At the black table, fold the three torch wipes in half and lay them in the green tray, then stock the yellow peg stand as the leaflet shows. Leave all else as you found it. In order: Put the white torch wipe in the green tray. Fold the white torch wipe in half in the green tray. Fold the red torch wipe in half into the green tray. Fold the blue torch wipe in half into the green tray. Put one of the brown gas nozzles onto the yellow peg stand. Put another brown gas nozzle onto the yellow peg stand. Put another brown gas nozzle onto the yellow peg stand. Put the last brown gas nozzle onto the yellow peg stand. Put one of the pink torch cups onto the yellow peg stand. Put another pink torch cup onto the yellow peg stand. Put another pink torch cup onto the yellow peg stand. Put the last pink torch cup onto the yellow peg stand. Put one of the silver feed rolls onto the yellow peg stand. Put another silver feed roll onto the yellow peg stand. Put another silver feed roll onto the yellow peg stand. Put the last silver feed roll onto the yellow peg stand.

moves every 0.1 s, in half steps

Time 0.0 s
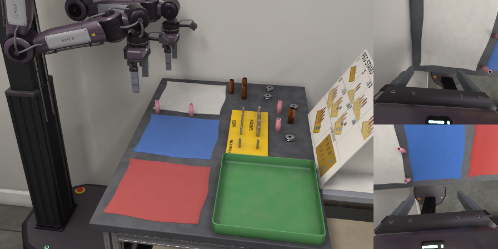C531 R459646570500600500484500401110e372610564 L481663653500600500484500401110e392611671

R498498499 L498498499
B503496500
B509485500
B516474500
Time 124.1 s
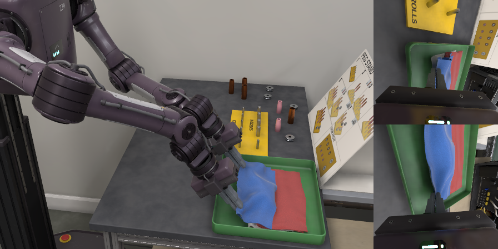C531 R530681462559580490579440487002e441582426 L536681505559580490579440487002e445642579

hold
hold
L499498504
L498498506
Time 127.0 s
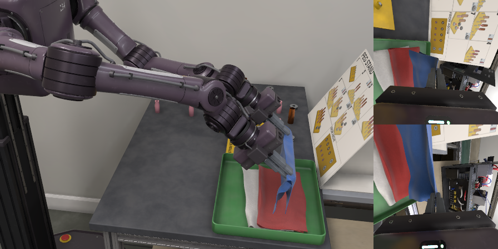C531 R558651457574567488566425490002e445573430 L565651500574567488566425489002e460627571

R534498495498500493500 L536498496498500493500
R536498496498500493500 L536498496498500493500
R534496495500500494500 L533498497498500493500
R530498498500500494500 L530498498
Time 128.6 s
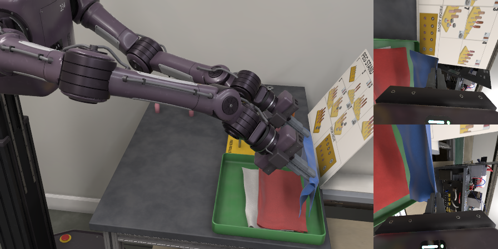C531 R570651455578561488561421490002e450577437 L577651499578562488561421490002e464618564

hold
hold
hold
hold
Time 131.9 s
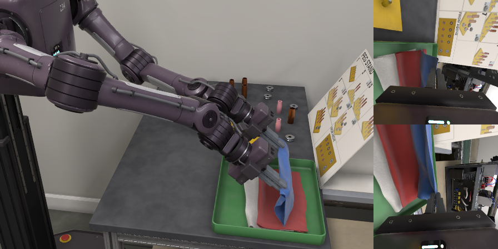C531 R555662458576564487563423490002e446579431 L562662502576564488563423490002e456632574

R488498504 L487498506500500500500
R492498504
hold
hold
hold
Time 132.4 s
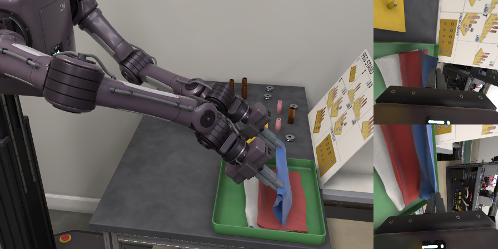C531 R553663459575564487564424490002e445579430 L560662503576564488563423490002e455633575

hold
L497496501
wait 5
R495500502 L495500502
R490502503499500502500 L490504503499500502500
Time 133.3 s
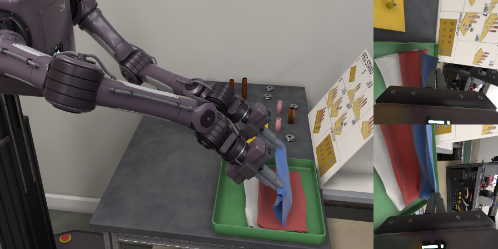C531 R553663459575564487564423490002e445579430 L560662502576564488563423490002e455633575

R486504504 L485506505501500503500
R483506505501500503500 L483508505501500503500
R480510503501500504500 L481510506501500504500
R479510505501500504500 L481510506501500504500
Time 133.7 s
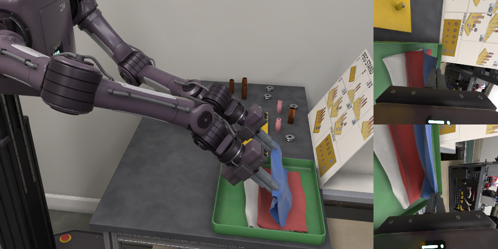C531 R550665459574566487566425490002e444579429 L557665503574566488565425490002e454634575

R481510506501500504500 L481510506501500504500
R481510506501500504500 L481512506501500504500
R479512505501500504500 L481512506501500504500
R480512503501500503500 L479512505501500504500
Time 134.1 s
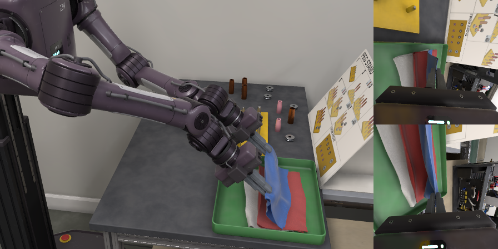C531 R546667460571569488568428489002e443580428 L553667503572569488568427489002e452636576

R480510503501500503500 L479512505501500504500
R480510503501500504500 L482510504501500504500
R482512504501500504500e505500504 L482512504501500504500
R481512506501500504500 L481514506501500504500
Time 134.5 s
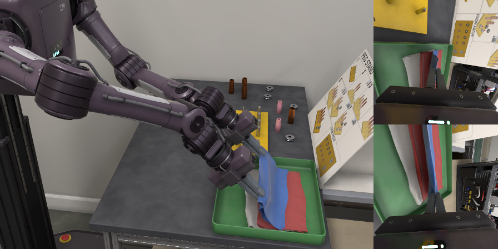C531 R542670460569571488570430488002e442580427 L549670504569571489570430489002e450638577

R481512506501500504500 L481514506501500504500
R481512506500500506500 L480512503501500504500
R482512504500500506500 L480512503501500504500
R480512503501500504500 L479512505502500505500
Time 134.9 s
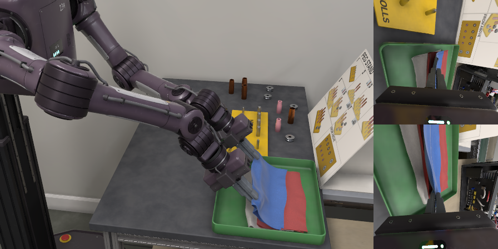C531 R538673461566574489573433488002e442580427 L545674504567574489573432488002e448639578

R480514503501500504500 L481512506502500505500
R480514503501500504500 L482512504500500506500
R481514506501500504500 L482514504500500506500
R482514504500500506500 L482514504501500504500
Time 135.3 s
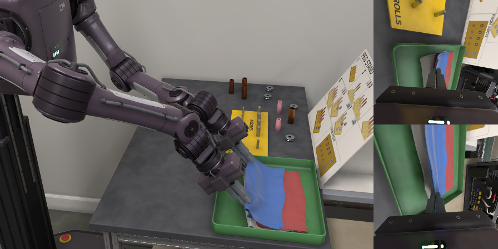C531 R534677462564576489575435488002e441581426 L542677505563577490576436488002e446641578

R482512504500500506500 L482512504501500504500e499502504
R482512504501500504500 L483512505501500504500
R486510504501500503500 L487510506
R490506503501500503500 L490506505499500502500
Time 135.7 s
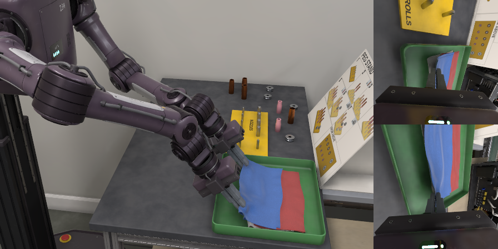C531 R531680462561578490577438487002e441582426 L538680506561578490577438487002e445642580

L493502502
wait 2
L499498504
R497498501
hold
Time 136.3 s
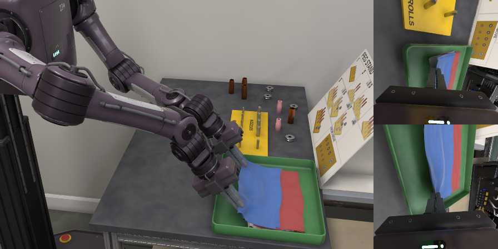C531 R531680462561579490578439487002e441582426 L538681506561579490578438487002e445642580

R497498501500500500510 L497498501500500500510
R497496501500500500504 L499498502500500500504
R497496501500500500507 L499496502500500500507
hold
R499496504500500500513 L497496503500500500506
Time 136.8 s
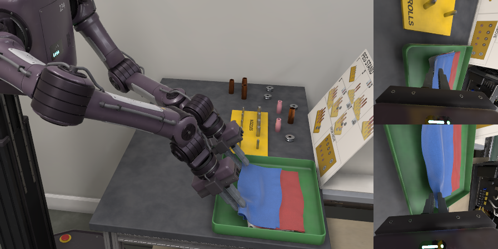C531 R530680462561579490578439487012e441582426 L538680506561579490578438487008e445642580

L497496503
R499494504500500500503 L499496504502500501516
R497494501 L499496504
L497494501
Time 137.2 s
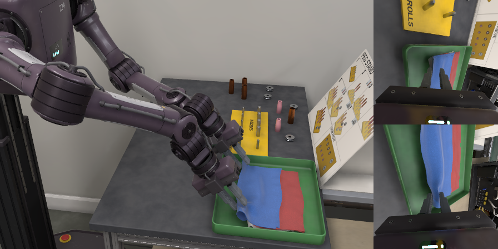C531 R531680462561579490578439487018e441582426 L538680506561579491578439487019e445642580

R497496501
R495496502 L497496503
R492492504 L494492504
R490488503500500500504 L490488505499500502503
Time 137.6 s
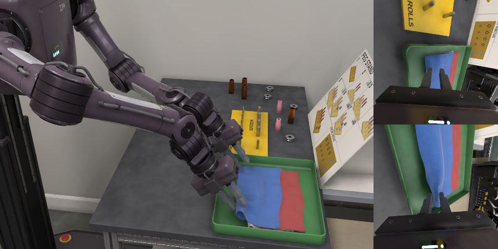C531 R530679462561579490578439487018e440582425 L537679506561579491578439487019e445642580

R486482504e499488496 L485484505
R482478504499500502505e499484496 L482478504500500500505
R479474505 L477474505500500500500
R475470506500500500507 L475470506499500502507
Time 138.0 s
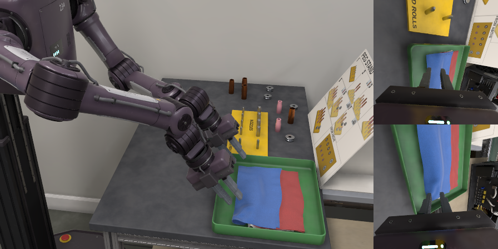C531 R527675463560579490578439487023e439579423 L534675506560579490578439487024e444642582

R473470505499500502500 L474472508
R475470506501500504503 L475470506501500503503
R472470507502500507500 L473470505502500507500
R470468506502500507503 L470470506501500509503
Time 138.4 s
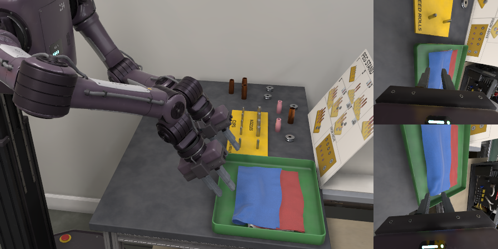C531 R521668463558581491580442487028e435575420 L528668507557581491580442486029e443643583

R470470506500500506500 L468470506502500507500
R470470506500500506500 L470470506502500507500
R475476506500500506500 L476474507
R482482504500500506500 L481480506501498504500
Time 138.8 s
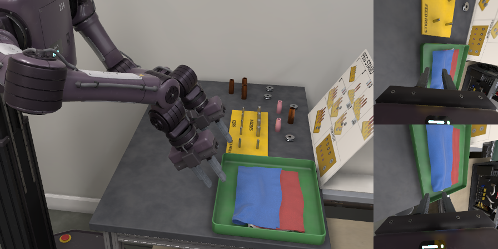C531 R515662464554584491583445487031e433573418 L522662508553584491583446486032e443643583

R490488505 L490488505
R495494502e501494503
Re503496503
hold
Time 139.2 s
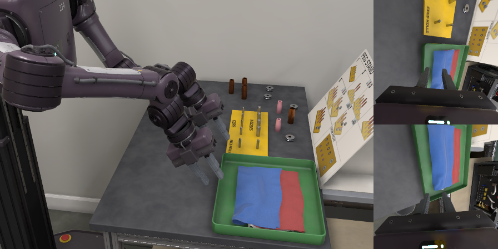C531 R514661464552585491584447487031e432571418 L521661508552585492584447486032e443643583

hold
hold
R499496504 L497496503
R499482504e503484503 L497482503e498486495
R499464502e501466503 L499466502e499468496
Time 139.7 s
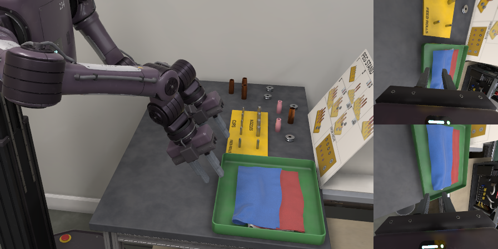C531 R514658465552585491584447487031e432570418 L521658508552585492584447486032e443642583

R497454501e502458501 L497454501e500458494
R495456502e502460501 L497454503e500458494
R497462503e503462503 L497462501e498460495
R499476502e505474504 L499478502e497472497
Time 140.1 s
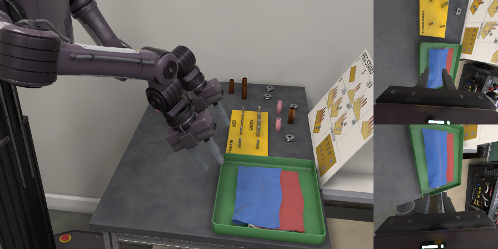C531 R514649465553585491584447487031e432561418 L521650508552585492584447486032e443633583

hold
hold
hold
hold
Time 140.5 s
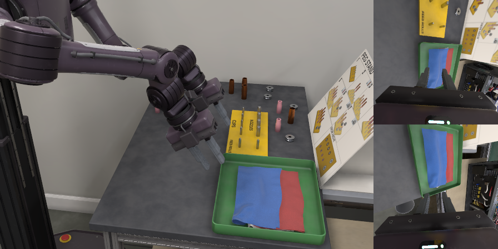C531 R514649465552585491584447487031e433559419 L521650508552585492584447486032e443632583

hold
B499501497
B498506489
B495513477
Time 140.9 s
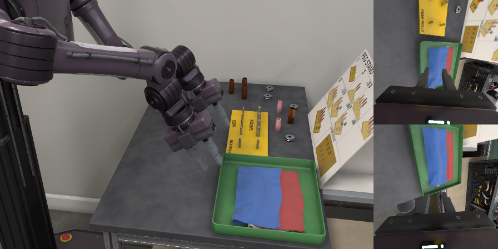C531 R512650463552585490583447485031e431559419 L520650506552585491584447484032e444632583

B493521465
B490527455
B489532446
B488536438
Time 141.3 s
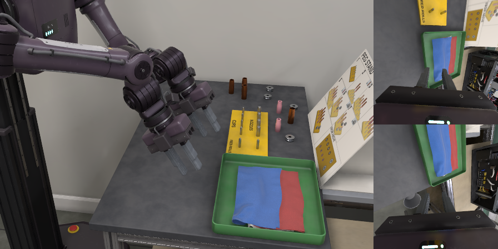C531 R498649458550585483580447473031e413559425 L512649500550585483580447472032e447632586

B487540431
B486543426
B486544424
B486545424
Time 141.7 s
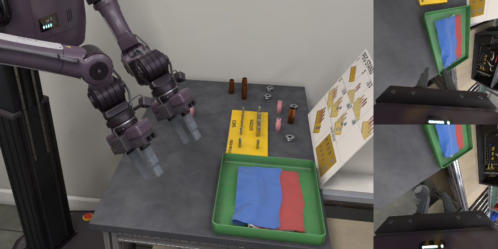C531 R475649452545585472572447455031e386559439 L498649490545585472572447455032e455632589

B486544425
B486542428
B487539432
B488535439
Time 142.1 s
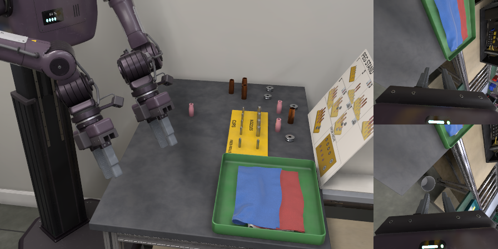C531 R452649453538585463561447441031e362559459 L484649484538585463561447440032e463632590

L499498502 B490530448
B492524458
B494518468
B495512479
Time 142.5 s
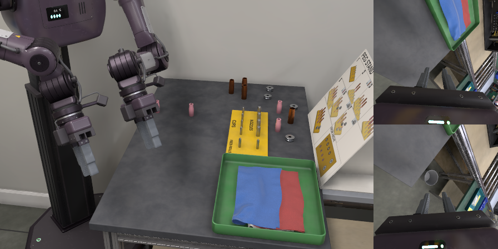C531 R441649455533585458553447434031e350559474 L475649482533585459553447434032e467632590

hold
hold
hold
hold
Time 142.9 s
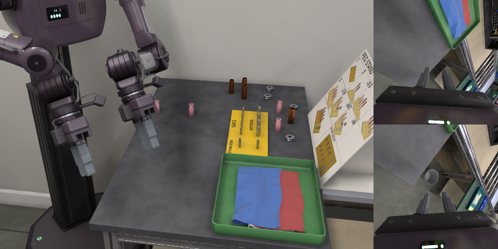C531 R440650454533585458553447434031e349559476 L475650482533585459553447433032e468632590

hold
hold
L516500516501498503500
L532504524503494503503
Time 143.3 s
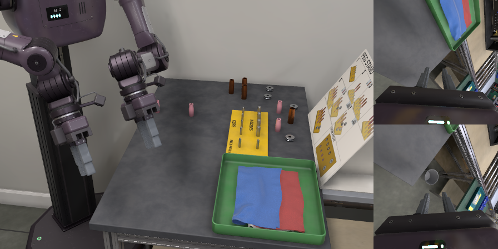C531 R440649455533585458553447434031e349559476 L477650484533586460554448433032e468632591

L547508534502490505500
L561508545504488506500
L568510554506488508500
L570510559507486509500
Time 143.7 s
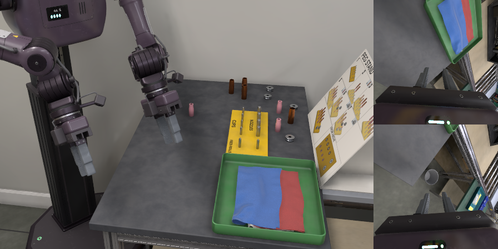C531 R440649455533585458553447434031e349559476 L490652494531589466562454437035e467635596

L572510560506484508500
L572510561506484508500
L567512562507486509500
L565510563508486507503
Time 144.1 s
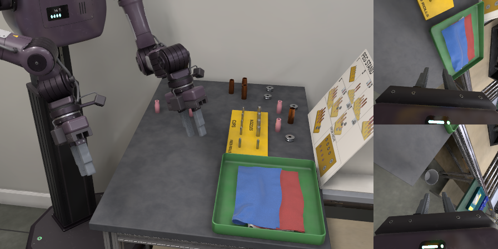C531 R440649455533585458553447434031e349559476 L505655506528592474572462442035e465637601

L562510564506486506500
L561510566506486508500
L556510569507484509500
L552510569507484509500
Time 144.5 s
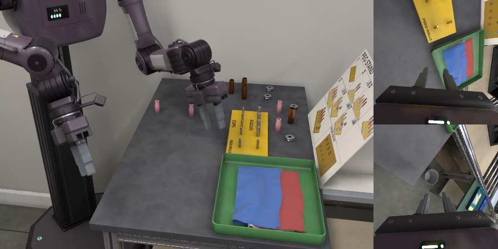C531 R440649455533585458553447434031e349559476 L518657521525595482581469449038e465638605

L551510571506486508500
L547508570506486506500
L542508572508486507500
L537508575507486509503
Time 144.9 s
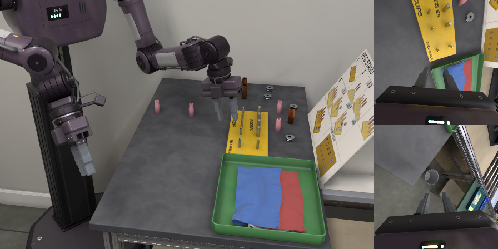C531 R440649455533585458553447434031e349559476 L529659536520597489587477457038e465638608

L532510577506486508500e498502512
L530508576506486508500e495502513
L526508577506488506500e497504514
L525508579502492505500e494504517
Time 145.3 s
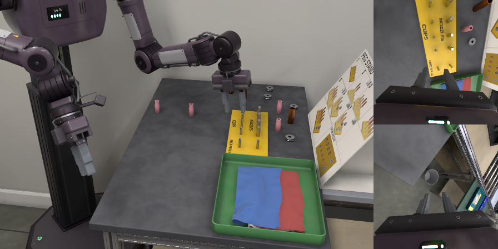C531 R440649455533585458553447434031e349559476 L535662553515599494592484465041e464639612

L524510581502494505500e492504516
L524508581502492505500
L522508582502492505500
L522508582502494505500
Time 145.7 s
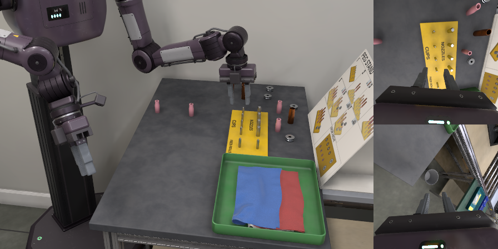C531 R440649455533585458553447434031e349559476 L541664571511599496594488469041e461640616

L523508585502494505500
L522508586502494505500
L521508586502494505500
L520508588502494505500
